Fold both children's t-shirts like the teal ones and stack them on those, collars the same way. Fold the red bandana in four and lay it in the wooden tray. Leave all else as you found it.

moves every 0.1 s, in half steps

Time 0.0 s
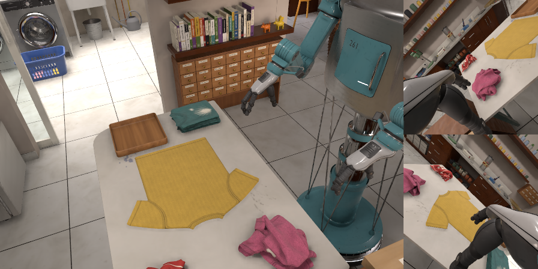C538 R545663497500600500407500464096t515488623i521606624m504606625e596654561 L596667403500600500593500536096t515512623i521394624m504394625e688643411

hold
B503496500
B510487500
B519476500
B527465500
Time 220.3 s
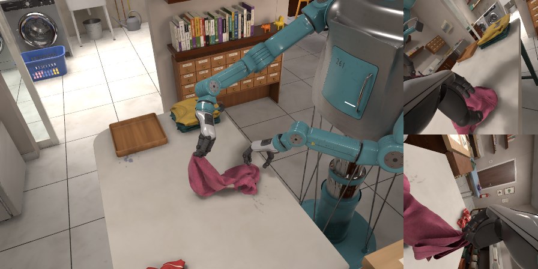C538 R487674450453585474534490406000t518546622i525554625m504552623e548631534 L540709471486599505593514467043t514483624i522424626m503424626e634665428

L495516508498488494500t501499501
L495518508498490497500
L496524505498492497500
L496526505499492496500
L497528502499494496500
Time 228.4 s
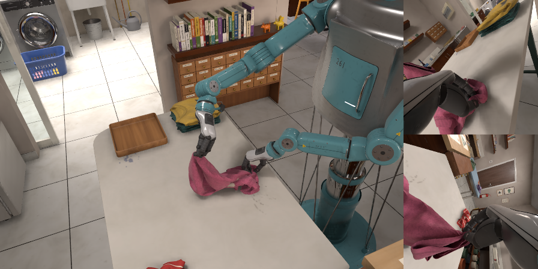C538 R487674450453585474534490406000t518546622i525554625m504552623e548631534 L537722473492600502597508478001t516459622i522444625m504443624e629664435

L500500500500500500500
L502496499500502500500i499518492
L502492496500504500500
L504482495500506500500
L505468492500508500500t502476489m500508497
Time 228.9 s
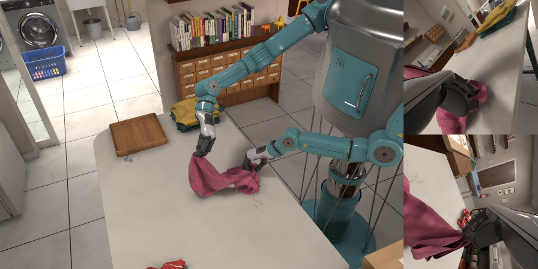C538 R487674450453585474534490406000t518546622i525554625m504552623e548631534 L538719472492600502596508475000t517459622i525445624m504443624e630664433

L504456488501512502500i495516493
L505450485501516502500
L507448481501518502500m501509496
L509448477500518500500t503476488i496518492
L511452473500520500500
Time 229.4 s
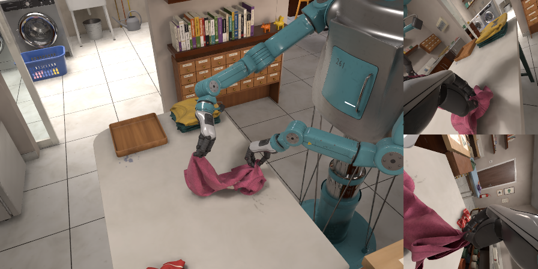C538 R487674450453585474534490406000t518546622i525554625m504552623e548631534 L540706467491600503592510461000t514459623i519444625m504444624e630663423

L510458472500520500500
L511462469502520499500
L513464465502520499500
L515466461500522500500
L516468459500522500500
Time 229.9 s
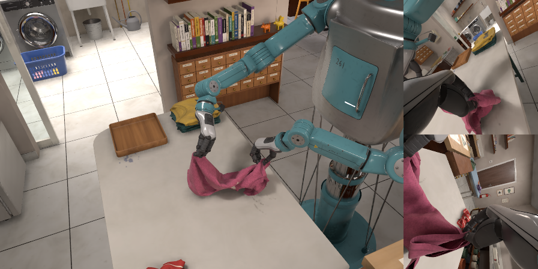C538 R487674450453585474534490406000t518546622i525554625m504552623e548631534 L544696459491599505583510444000t513459622i517443625m504444624e630658409

L517470456500522500500
L520474454502522499500
L520476451501522497500
L519480449499522498500
L517484453500520500500
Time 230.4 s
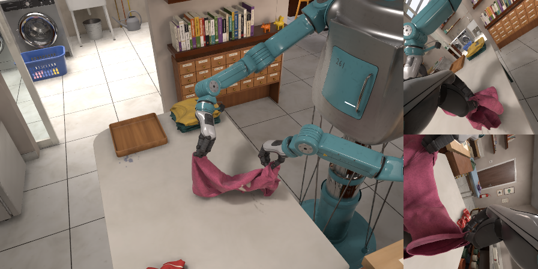C538 R487674450453585474534490406000t518546622i525554625m504552623e548631534 L549690446493600507570510429000t513459623i517443625m504444624e632652395

L516490459500518500500
L514494467500514500500
L510496475502510499500
L506498484
hold
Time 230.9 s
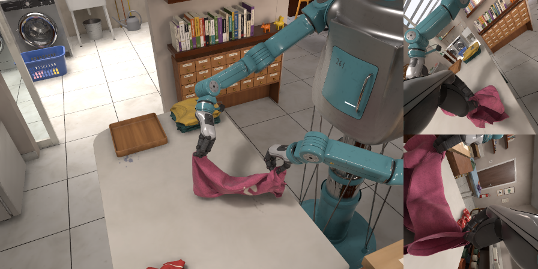C538 R487674450453585474534490406000t518546622i525554625m504552623e548631534 L552688439494599508563510423000t514459623i517443625m504444624e634648389

hold
hold
hold
hold
hold
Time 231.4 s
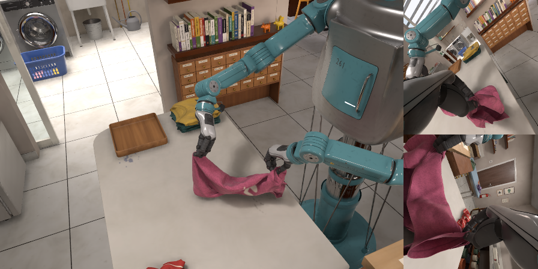C538 R487674450453585474534490406000t518546622i525554625m504552623e548631534 L552688439494599508563510423000t514459623i517443625m504444624e634648389

hold
hold
hold
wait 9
R501502497500502500500 L503502493500504500500
R501506494497506499500 L505502485500508500500
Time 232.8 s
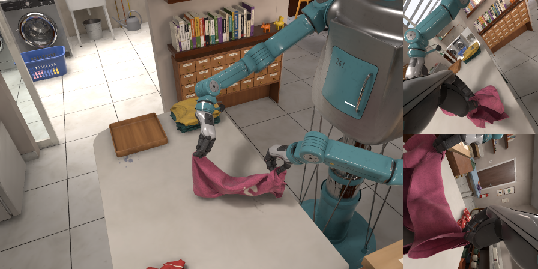C538 R487674450453585474533490406000t518546622i525554625m504552623e548631534 L552689439494599508562510423000t514459623i517443625m504444624e634648389

R502512492494508499500 L507504474501512502500
R501514490494512499500 L509506466501514502500
R501518487493514497500 L511510459501518502500
R502520484492516498500 L514514452503522501500
R501524483492520498500 L515518450503522501500
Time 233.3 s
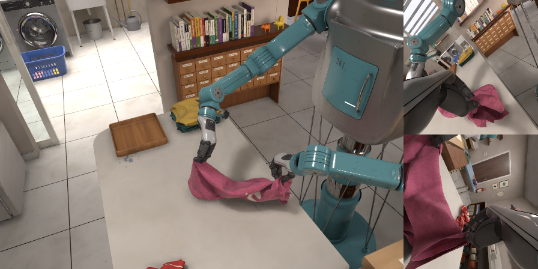C538 R487678447452584475522484404000t518546622i525554625m504552623e550634533 L555691430494599510550512414000t514459623i517443625m504444624e636645386

R501526483490520499500 L513520451503524501500
R501526483490520499500 L513522451501524502500
R501526483490520499500 L513524454501524502500
R501524483490518499500 L512526456500524500500
R502526482490518499500 L511526459500524500500
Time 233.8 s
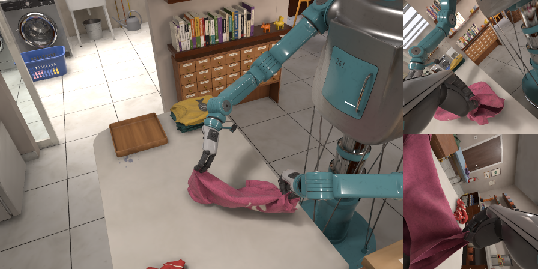C538 R487685442449583476505475403000t518546622i525554625m504551623e555639530 L559697417496599513531514406000t515459623i517443625m504445624e635643384

R501528483492518498500 L510530460500524500500
R502526482490518499500t501522489 L509534463500524500500
R501526483490520499500 L509540463499524498500
R499528484492518498500 L508542464499522498500
R501526483492516498500 L508544468500522500500
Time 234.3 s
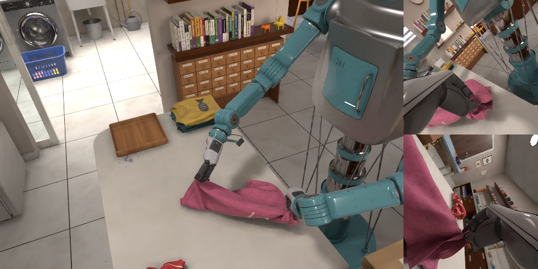C538 R487692438447582478488467406000t517546622i525554625m504551623e560641523 L561706407499599515510515402000t515459623i516443625m504445624e627642387

R499524484492516498500 L507544471500522500500
R501522487493514500500 L505540475497518499500
R501518490493512500500 L504534481497514499500
R502516492496508501500 L503526486497512499500
R500508493497506499500 L503518491500508500500
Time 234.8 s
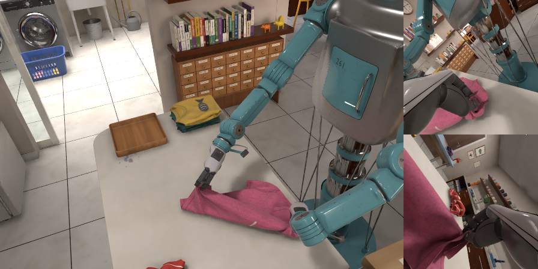C538 R488697434445581479478461410000t517546622i525554625m504551623e563640515 L563716402501599515495515401000t516459623i516443625m504445624e615640394

R499504498 L501510494500504500500
hold
hold
hold
hold
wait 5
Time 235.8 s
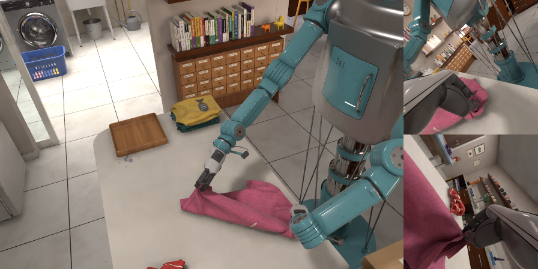C538 R487698434445581480476461411000t517546622i525554625m504551623e563639514 L563717401501599514493515401000t516459623i516443625m504445624e612639395

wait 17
Rt501521489 Lt503476489
R499500498t500510495i495491496m500502500 Lt502487494i504512495m500500499
Rt498489501i496508500m500514502 Lt500508500i504494499m500491500
Rt498473502i498518501m500522502 Lt499524502i503483500m500479501
Rt500470502i499522500m500519501 Lt498527502i501479500m500480501
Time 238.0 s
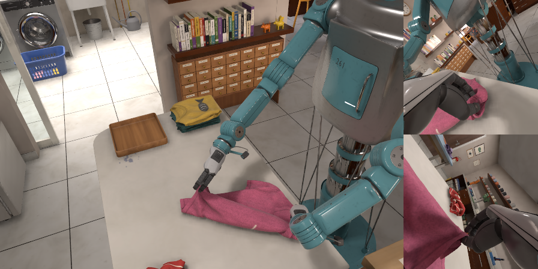C538 R487698434445581480476461411021t515530624i522565625m504568625e563639514 L563717401501599514493515401025t516472624i520432625m504431625e612639395

Rt500479501m500513500 Lm500485501
Rt500492500i499507500 Lt500508500i501493500m500495500
Rm500502500 Lt500501500i500499500
hold
Ri500499500
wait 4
L500498500
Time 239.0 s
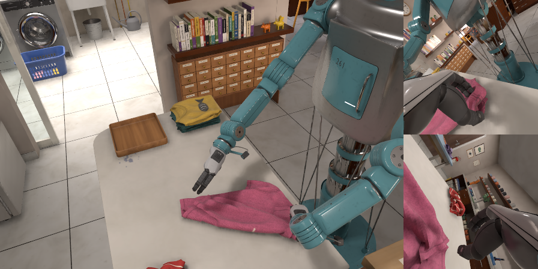C538 R487698434445581480476461411044t515517624i521576625m504576625e563639514 L563717401501599514493515401047t515484624i521422625m504422625e612639395

hold
R500498500 L502498499
Re494498506 L502498499
R500498500 L500496500
R498496501 L500494500
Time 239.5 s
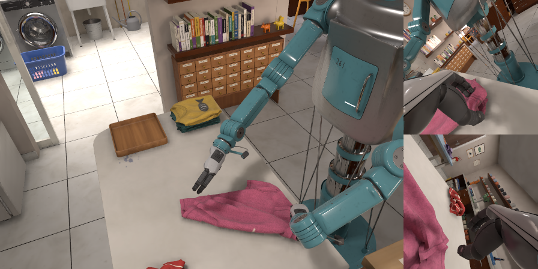C538 R487697434445581480476461411044t515517624i521576625m504576625e562638515 L563716401501599514493515401047t515484624i521422625m504422625e613640395

R503494501 L500492500500498500500
R509490503499500498500 L502488499500494500500
R506484513499504496500 L503482498498490501500
R504478524501506494500 L505474497498486501500
R507474529501508494500e517534537 L505470497498482501500
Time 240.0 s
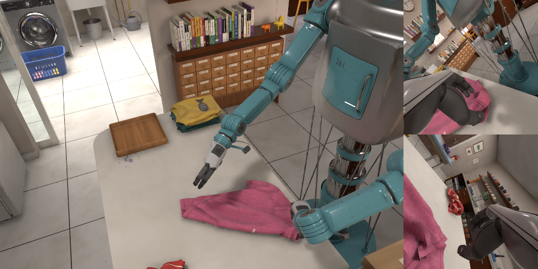C538 R489694437447583481473462412044t515517624i521576625m504576625e566645519 L564711401500599513501513401047t515484624i521422625m504422625e621641390

R512474530501508494500e512530540 L504468495498480501500
R516476528503508493500e510524537 L507468496499478498500
R518480524502508492500e508520531 L507468496499478498500
R520484520500508493500e513518523 L507472496500478500500
R521490515500508493500e518518512 L505478497500478500500
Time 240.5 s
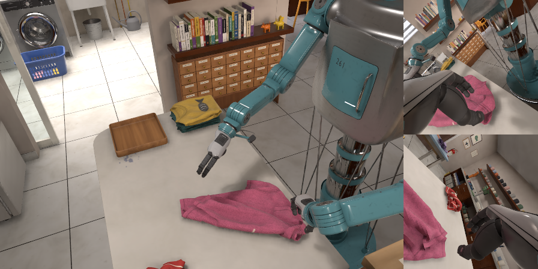C538 R493688444451586486464465414044t515517624i521576625m504576625e568652528 L565703399498599511521512403047t515484624i521422625m504422625e633641383

R525496510502508492500e520516506 L505482497500478500500
R526500507502508492500e516514506 L504482495498478501500
R526500507500508493500e514512510 L506482494498478501500
R528500510500508493500e510510515 L507484496500478500500
R528500510502508492500e505508518 L505484497500476500500
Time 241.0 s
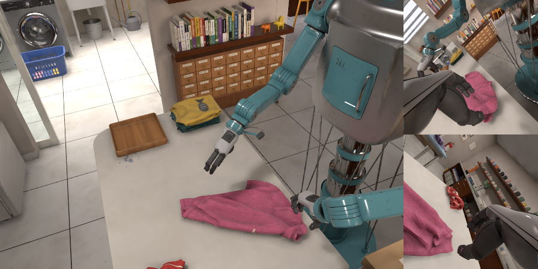C538 R501688447456589490455468416044t515517624i521576625m504576625e573655531 L567699398496599510540511409047t515484624i521422625m504422625e643640379

R529502512501508490500e501506521 L505484497500476500500
R531502511501508490500e501506521 L508486497500476500500
R533500510499508491500e503506519 L507484496500476500500
R535502510499508491500e508508516 L505486497500474500500
R536502512501508490500e508508516 L505486497500474500500
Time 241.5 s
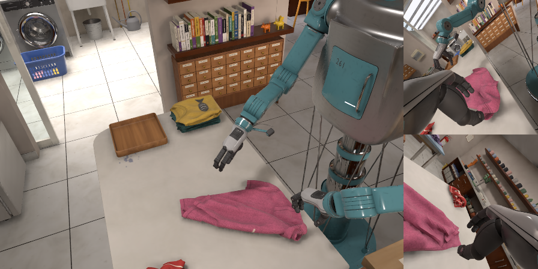C538 R509688450463593493447472420044t515517624i521576625m504576625e574657536 L568695397494599508560510421047t515484624i521422625m504422625e652638376

R538504511501508490500e504506517 L507486496500474500500
R540504510501508490500e507508514 L508486497500472500500
R540504510501508490500e509506513 L508488497500472500500
R543504510498508489500e507506514 L507490496500472500500
R544506509498510489500e512508514 L507490496500472500500
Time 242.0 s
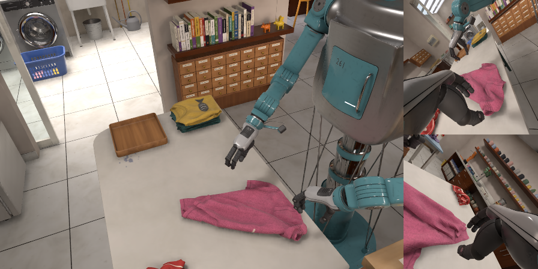C538 R521689453471596494438477425044t515517624i521576625m504576625e576659540 L570692396492600506578510438047t515484624i521422625m504422625e660635374

R544506509500510488500 L506490498500470500500
R544506509500508488500e515508509 L508490497500468500500
R549508509498508489500e512506514 L508490497500468500500
R550510510498510489500e515508512 L508492497500468500500
R552512509500510488500 L508494497500468500500
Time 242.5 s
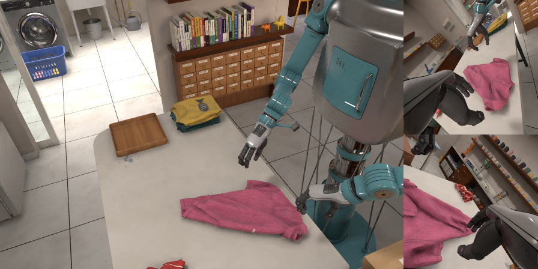C538 R533691456480598495430483431044t515517624i521576625m504576625e580661543 L572689396491600503592510463047t515484624i521422625m504422625e667632373

R552510507498510487500 L508494497500468500500
R554512505497510488500 L508494497500468500500
R549512506498510489500 L506496498500470500500
R544510505499508491500 L505498497500474500500
R535510503497506492500 L505498497500478500500
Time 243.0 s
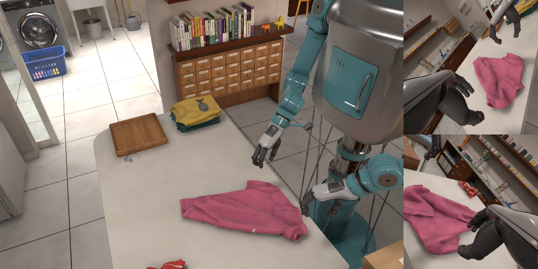C538 R546694457490599495423488437044t515517624i521576625m504576625e588665544 L573688395490600501599510488047t515484624i521422625m504422625e672634375

R527508501498506494500 L503500498500482500500
R520506501499504496500 L502500499500486500500
R510502501
hold
hold
R502504499499502498500t500503500i500498500m500498500 L500502500498504501500t500497500i500502500m500502500
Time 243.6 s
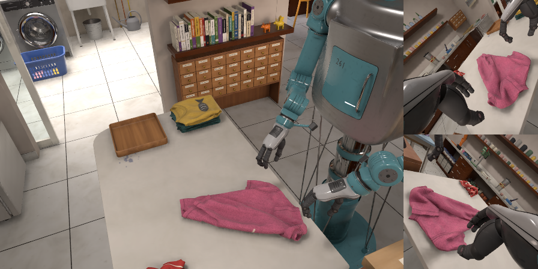C538 R550695457492600494422490439044t515517624i521576625m504576625e592666544 L574688395490600500599510496047t515484624i521422625m504422625e673636377

R502508496t500505500i500497500m500499500 L499502503498510501500t500495500i500504500m500504500
R503510493498504497500t500502500i500498500m500498500 L498502504500514500500m500504500
R503514491498504494500t500505500i500497500 L498504504502518499500i500501500m500501500
R504518488497506492500t500499500i500501500 L496506505500524500500t501489498i500506499m500503499
R505520485497506492500i500501500 L494508506500528500500t500499499i500500501m500500501
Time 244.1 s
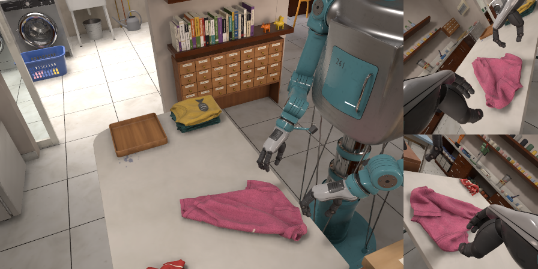C538 R551699455496600493419493442037t515522624i521573625m504574625e593666542 L573689396490600501598510482036t515478624i521427625m504426625e671633375

R505522485497506492500 L494508509500530500500t500493499i500504500m500503500
R505524485496508493500 L494508509500534500500t499505501i500499501m500500501
R505526485495508492500 L492510510500536500500
R506526487496506491500 L492510510500538500500
R506524487497506492500 L492512513500538500500i500499500
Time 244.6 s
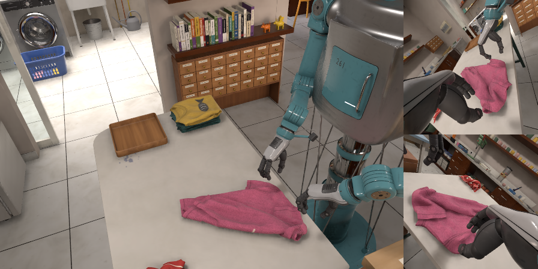C538 R553705451503599489415497447040t515519624i521574625m504574625e596666538 L572691398491600504588510453036t515479624i521428626m504427626e665632373

R505524490497506495500 L492512513500538500500
R503524491497506495500 L490512514500536500500
R503522491498504497500 L490512514500536500500
R503522493498502497500 L490512514500538500500
R502522496 L490512514499538498500
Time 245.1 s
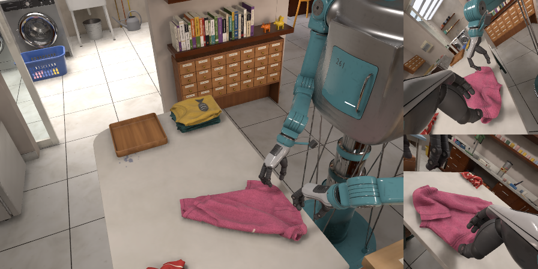C538 R554711449507599487413500451040t515519624i521574625m504574625e597666536 L569695402493600507567510427037t515479624i521427626m504427626e656636375

R501520497 L488512515499538498500
R501520497 L488512515500538500500
R501520497e496498498 L489514517499536498500
R501520497e494498499 L488514518497536499500
R501518497e491498501 L488516518496536498500
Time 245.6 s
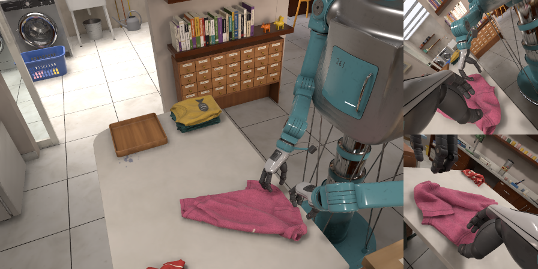C538 R554716448507599487413500451040t515519624i521574625m504574625e597666535 L566698406496600508539509408037t515479624i521427626m504427626e643639379

R501516497e489500502 L488516518496536498500
R499514498e487498502 L488514518496532498500
R500512500e488498503 L488514515497528499500
R498510501e491498501 L492512513497524499500
R500510500e496500501 L493510512497520499500
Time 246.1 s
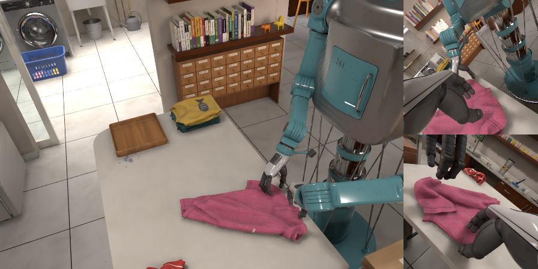C538 R554720448507599487413500451040t515519624i521574625m504574625e594665536 L563702410500600506512506401037t515479624i521427626m504427626e631641383

R499506498 L494506509497516499500
R500504500 L497506507498512501500
L498502504
hold
hold
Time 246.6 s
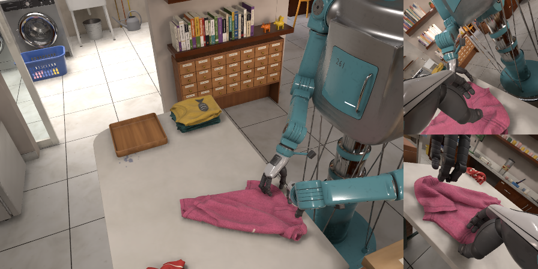C538 R554721448507599487413500451040t515519624i521574625m504574625e594666536 L562703411499600505503505400037t515479624i521427626m504427626e628641385

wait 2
R500502500
R499504498
R499504498
R500504500
R500506500
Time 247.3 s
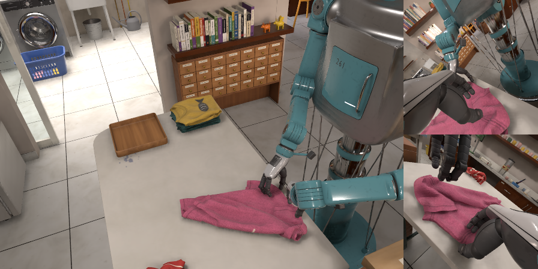C538 R554722448507599487413500451039t515519624i521574625m504573625e594665535 L562703411500600505503505400037t515479624i521427626m504427626e628641385

Rm500501501
hold
R503504501
Rm500502501
Rm500503501
hold
Rt500502500i500498500m500500501
R500504500t500504500
R499504498t500502500m500499500
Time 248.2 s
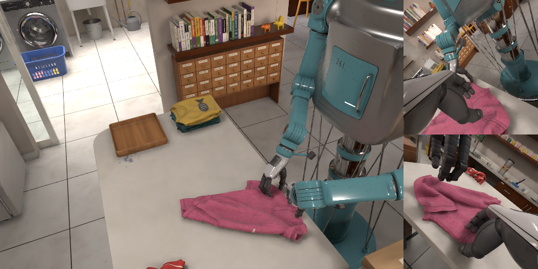C538 R554722447507599487413499451036t515522624i521572625m504573625e594665535 L562703411500600505503505400037t515479624i521427626m504427626e628641385

R497506499t500505500i500497500m500499500
R497506499t501515497i500490498m500495499
R497504499t502526492i499483495m500492498
R499504498t502527491i499482495m500490498
R499504498i500487496m500492498
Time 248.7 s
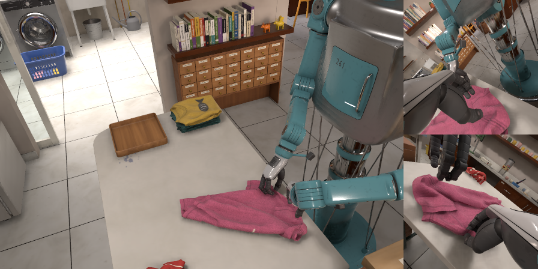C538 R553722447507599487413500451002t516544619i520558622m504563622e594665535 L562703411500600505503505400037t515479624i521427626m504427626e628641385

R497502499i500491498m500493499
R497504499t501510496i500490497
R496504498t501511496i499489497m500495500
hold
R499504498t501513495i499487496m500495500
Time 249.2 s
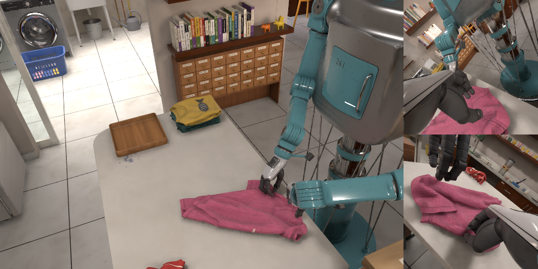C538 R552722446507599487413500451000t516543620i520558624m504558622e593665534 L562703411499600505503505400037t515479624i521427626m504427626e628641385

R496506498t502516493i500485494m501495499
R496506498t502517493m501495499
R496504498i500484494m500495499
Rt501518492
R497506499
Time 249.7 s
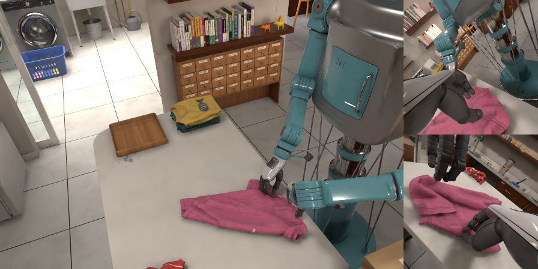C538 R551723446507599487413500451000t518543621i523557624m504554622e593665533 L562703411500600505503505400037t515479624i521427626m504427626e628641385

R497506499t501519491i497483493m501496499
R497504499m501496499
Rt501520491
Rm500496499
Ri500482493
Rm500495498
Rt502521490i500481492
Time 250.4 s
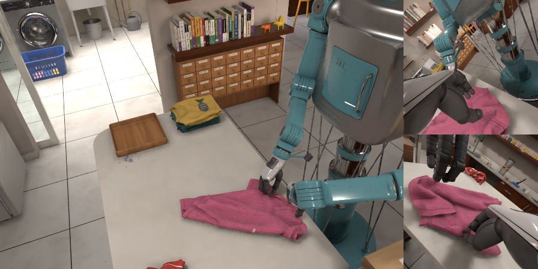C538 R551722445507599487413500451000t517543622i519557625m504553623e592664533 L562703411499600505503505400037t515479624i521427626m504427626e628641385

hold
hold
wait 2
L499502506499502498500
L498502511497504499500
L498504518496506501500
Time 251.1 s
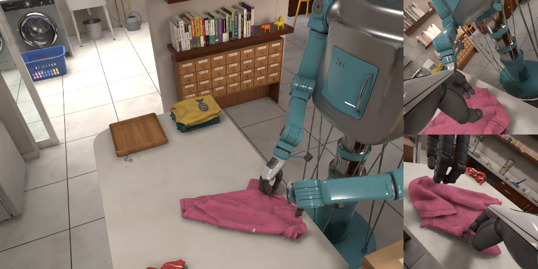C538 R551722445507599486413500451000t516543622i516557625m504552622e592664533 L562703412500600504502504400037t515479624i521427626m504427626e627641385

L496506524496508501500
L497510528496508501500
L495514529496508501500
L497516528496508498500
L498518525494508499500
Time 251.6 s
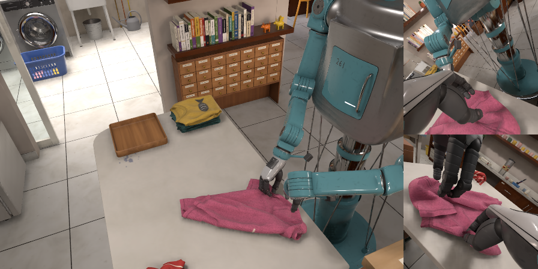C538 R551722445507599486413500451000t516543622i517557625m504552622e592664533 L562706419500600500494500400037t515479624i521427626m504427626e624642389

L497522521496508501500
L498524518498506501500
L497524514498504501500
L498526511
L499528506498502501500
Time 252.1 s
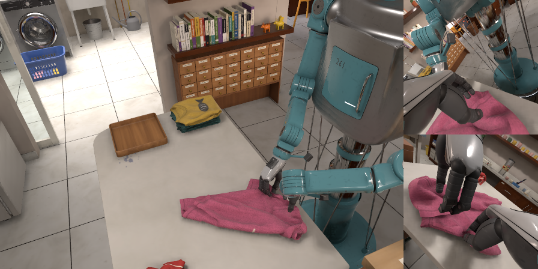C538 R551722445507599486413500451000t516543622i517557625m504552622e592664533 L561712424500600497490497401037t515479624i521427626m504427626e622644393

L502530503500502500500
L501530502
L500528500
L498522501
L500516500
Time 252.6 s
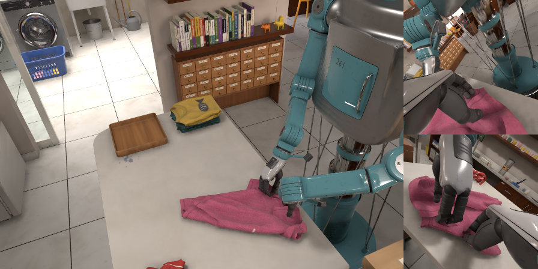C538 R551722445507599486413500451000t516543622i517557625m504552622e592664533 L561719424500600497489497401037t515479624i521427626m504427626e620646396

L500510500
hold
hold
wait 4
L499502498
L499504498
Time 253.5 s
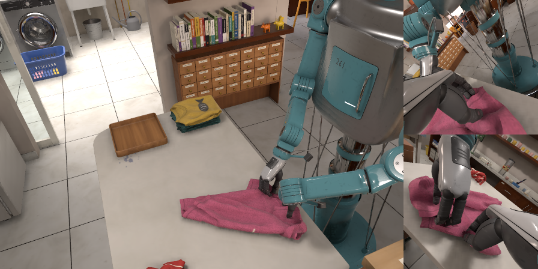C538 R551722445507599486413500451000t516543622i517557625m504552622e592664533 L561721424500600497489497401037t515479624i521427626m504427626e620647397

hold
L500504500
L500504500
L500504500
hold
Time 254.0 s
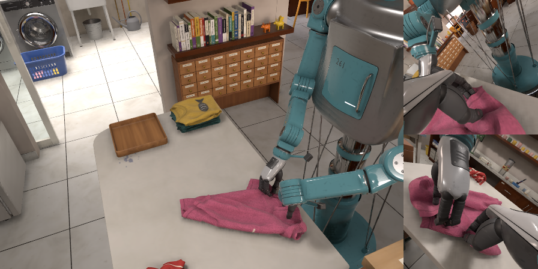C538 R551722445507599486413500451000t516543622i517557625m504552622e592664533 L561721424500600497489497401037t515479624i521427626m504427626e620647397

hold
L500502500t501500500
hold
Li500501500m500501500
L499502498t500495499i500504499m500502499
L498502497t501489498i500507499m500504499
L499502496t501481495i500512497m500506498
L499502496t502475492i500516495m500509497
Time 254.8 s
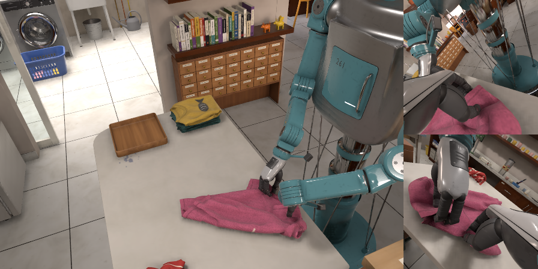C538 R551722445507599486413500451000t516543622i517557625m504552622e592664533 L561722423500600497489497401016t516466621i521437624m504432624e619647398

L499502496t502479493i500515496m500509498
L498502497t501486495m500507498
L499502496t501490497i499509498m500505500
L498502494i499510497m500504500
L500504493t501492498m500504500
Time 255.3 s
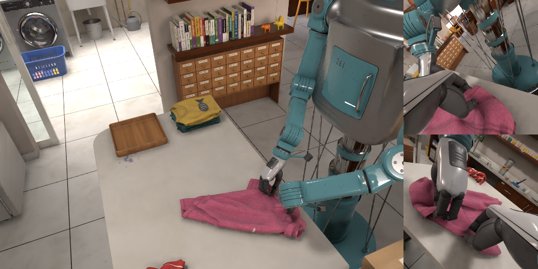C538 R551722445507599486413500451000t516543622i517557625m504552622e592664533 L561722422500600497489497401000t516455619i521441624m504440623e619646398

Lm500504499
L499502496t501493498i500510497m501504499
L500502493t501490497i499513496m501506499
L500504493t502486494i499516494m501507498
L500504493t502484493i499517494m500508498
